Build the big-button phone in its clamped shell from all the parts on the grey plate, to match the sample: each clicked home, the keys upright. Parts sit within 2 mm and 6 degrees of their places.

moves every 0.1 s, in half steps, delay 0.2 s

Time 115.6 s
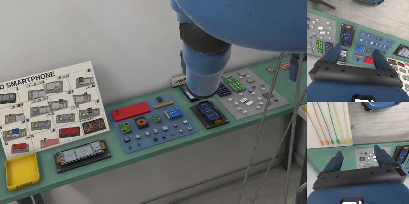C534 R624694567500600500410500457094e616659491 L523675561500600500410500457094e520639484

hold
R497500497 L497502494
R493502496 L493508487
R483504489 L481520468
R467506480 L465536444
R457508473 L452546423
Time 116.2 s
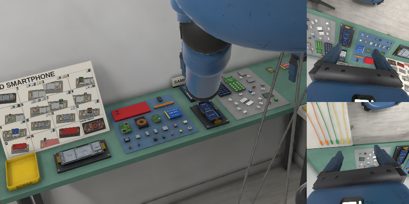C534 R623694566500600500410500457094e616659490 L522676559500600500410500457094e520640483

R450510469 L446548412
R448510467 L444546408
R448508467 L444544408
R450508469 L444538408
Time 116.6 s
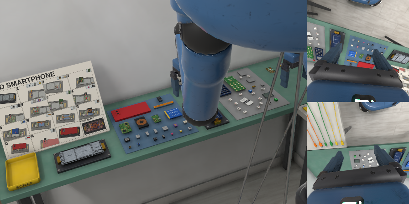C534 R613697560500600500410500457094e614660484 L511686542500600500410500457094e516650468

R450508469 L446534409
R450506469 L446530409
R450506469 L444526408
R450504469 L444520408
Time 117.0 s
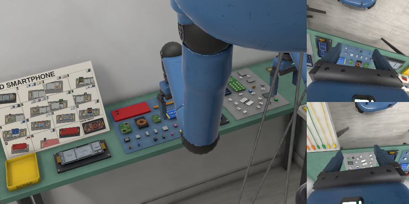C534 R601698553500600500410500457094e614660477 L499694521500600500410501457094e513658448

R448502470 L443516409
R451502470 L446512415
R457502473 L453508422
R468500481 L465504441
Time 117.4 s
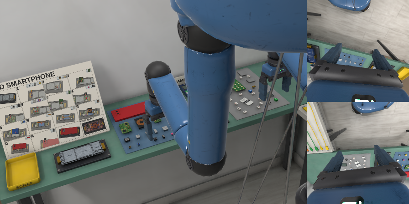C534 R590699546500600500410501457094e614660473 L487699501501600500410501457094e515660431

R480500489 L479500467
R491500495 L491500486
L497500497
hold
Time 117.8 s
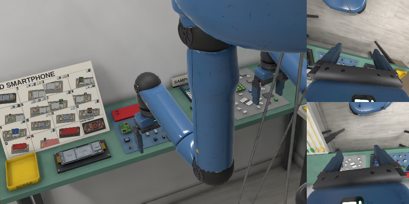C534 R584699542500600500410500457094e615660471 L480699490500600500410501457094e519660423

hold
hold
B501500500
B505500499
B510499497
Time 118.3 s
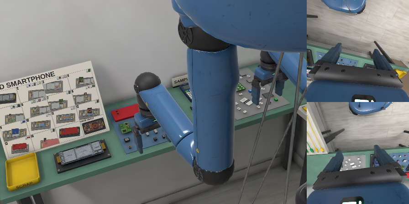C534 R584699542500600500410500457094e615660471 L480699490500600500410500457094e519660423

B516499496
B520498496
B524498494
B528497493
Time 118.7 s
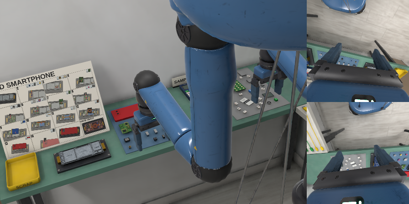C534 R583699545500600500409500458094e614660475 L479699493500600500409500458094e518660427

B532497493
B534497492
B536497491
B538497491
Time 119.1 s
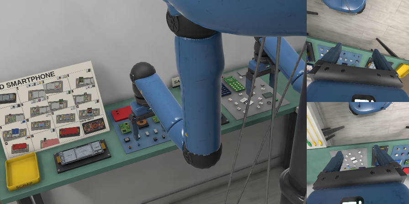C534 R581699557500600500409500459094e610660486 L476699507500600500409500459094e513660440

B539497491
B539497491
B538497491
B537497491
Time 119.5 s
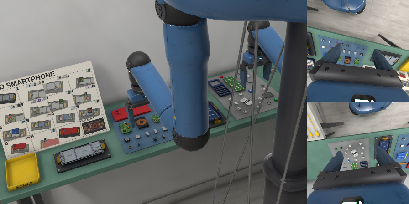C534 R579699573500600500408500462094e606660500 L472699526500600500408500462094e508660457

B536497491
B534497492
B530497493
B527497494
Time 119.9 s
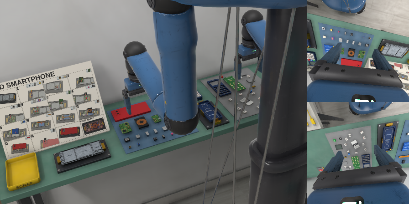C534 R577699588500600500407500464094e602660515 L469699544500600500407500464094e502660475

B523498494
B519499495
R500498497 B514499497
B509499498
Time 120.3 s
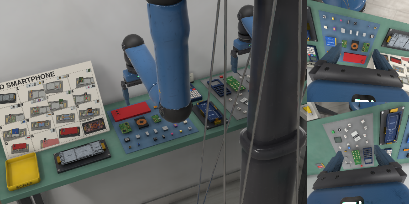C534 R576700600500600500406500466094e600660526 L467700558500600500406500466094e499660488

hold
hold
hold
hold
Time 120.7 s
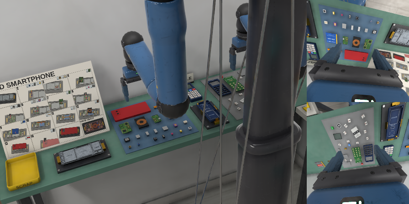C534 R575700604500600500406500467094e599660530 L467700563500600500406500467094e498660492

hold
hold
hold
R500506500e500506500 L500506500e500506500
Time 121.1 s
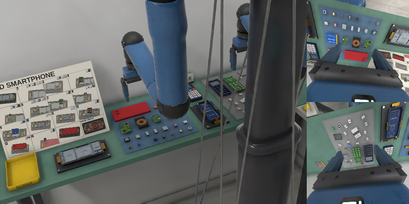C534 R575699603500600500406500467094e599660530 L467699562500600500406500467094e498660492

R501518499e500520500 L501518499e500520500
R501534499e500534500 L501534499e500534500
R500546500e501540499 L500546500e501540499
R499552501e500540497 L500552500e501540499
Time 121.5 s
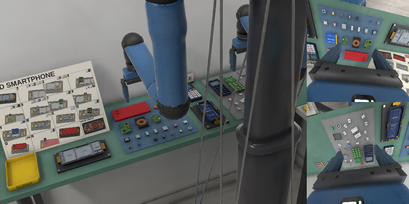C534 R575701604500600500406500467094e599662530 L467702563500600500406500467094e498662492

R499546501e501540499 L500546500e501540499
R500538500e500540500 L500538500e500540500
R501536499e500540500 L500536500e500540500
R501540499e500540500 L500540500e500540500
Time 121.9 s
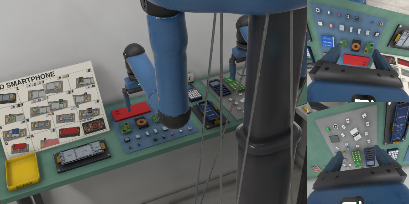C534 R575712604500600500406500467094e599671529 L467712563500600500406500467094e498671491

R499538499e500540500 L500538500e500540500
R500534500e500540500 L500534500e500540500
R500526500e500540503 L500526500e500540503
R500512500e500524503 L500514500e499524501
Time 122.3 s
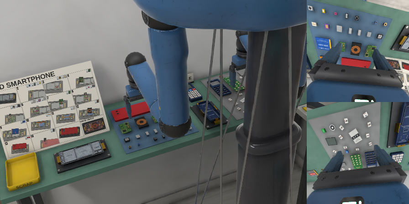C534 R575721604500600500406500467094e599680529 L467721563500600500406500467094e498680492

R500502500
hold
hold
hold
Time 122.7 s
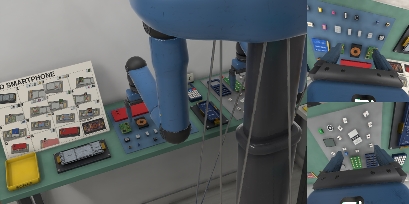C534 R575724604500600500406500467094e599685530 L467724563500600500406500467094e498685492

R501502499500506500467
R501506496500518500500
R503516494500538500500
R505524489500558500500
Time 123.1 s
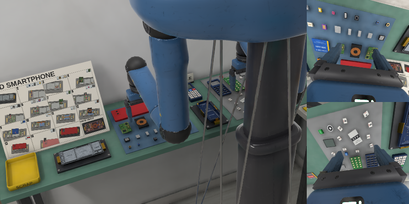C534 R576724604500600500405500469094e599685530 L467724563500600500406500467094e498685492

R508528486500574500500
R508530486500582500500
R508530486500582500500
R508528486500580500500
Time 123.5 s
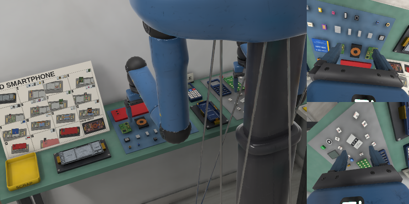C534 R577729601500600500400500510061e600685526 L467725563500600500406500467094e498685492

R507520487500572500500
R505514489500558500500
R503508494500536500500
R501504499500516500500
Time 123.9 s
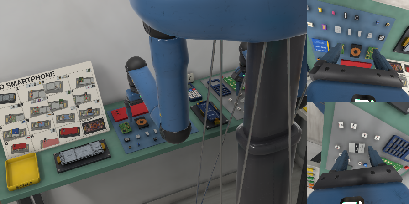C534 R578735598500600500424500564061e601685522 L467725563500600500406500467094e498685492

hold
hold
hold
hold
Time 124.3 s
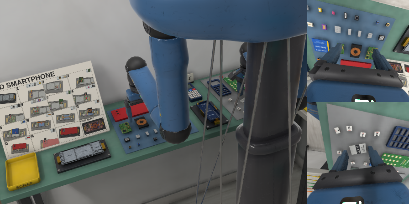C534 R579736598500600500436500577061e601685521 L467725563500600500406500467094e498685492

hold
R500514500
R501526501
R501524501
R500514500
R500506500
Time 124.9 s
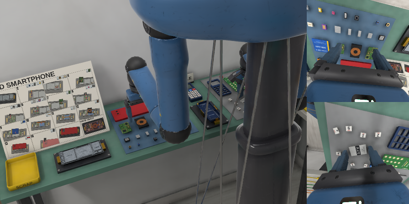C534 R579739598500600500436500576061e601685521 L467725563500600500406500467094e498685492

R500502500
hold
R500500500500500500460
R500500500500500500460
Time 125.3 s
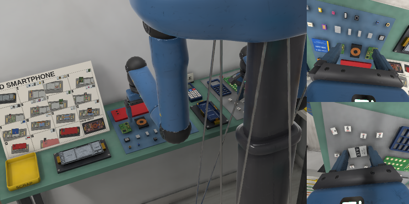C534 R579741598500600500436500576061e601685521 L467725563500600500406500467094e498685492

R500500500500500500460
R500498500500500500460
R500498500500500500490
R500500500500500500490
R500500500500500500490
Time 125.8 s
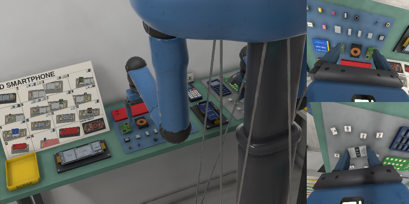C534 R579741598500600500436500576051e601685521 L467725563500600500406500467094e498685492

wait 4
R499478499
R499456499500496500500
R493448496500484500500
R484452490500468500500
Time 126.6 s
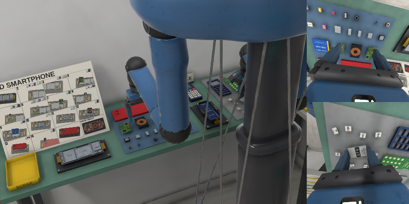C534 R579738598500600500435500576051e601685521 L467725563500600500406500467094e498685492

R470466482500442500500
R457482476500418500500
R450492471500404500500
R448498470499398501500
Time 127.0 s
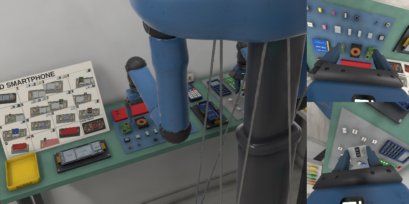C534 R574729595500600500413500550051e602685522 L467725563500600500406500467094e498685492

R448500470499396501500
R448500470499398501500
R448500470500398500500
R448500470500396500500
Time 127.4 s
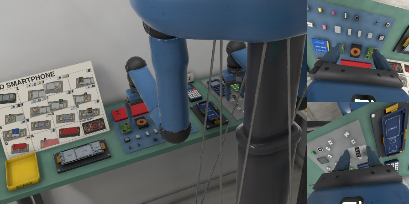C534 R562729588500600500403500474051e604685522 L467725563500600500406500467094e498685492

R448500470499398501500
R447500472499398501500
R447502472500396500500
R448506470500400500500
